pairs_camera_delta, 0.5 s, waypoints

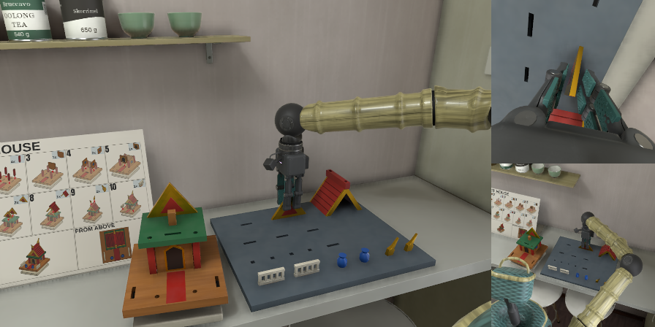R 121 103 1024, 1 93 36, -32 -34 89, 27. Camera 535, -2 -93 -36

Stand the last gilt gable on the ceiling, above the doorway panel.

position x=+0 y=+0 z=+1 grip=-26
